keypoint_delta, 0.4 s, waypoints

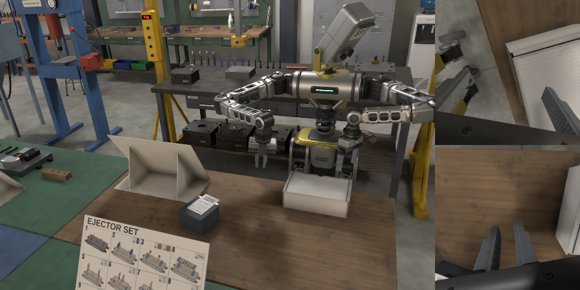R 123 787 1320, -8 99 11, 99 10 -11, 19. L 475 800 1296, -9 99 -8, -76 -12 -64, 100. Base. Camera 939, -3 46 89, 100 8 0

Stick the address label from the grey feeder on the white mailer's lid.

R479523468419467483437497512 L554498473480508560529496468 B500500500
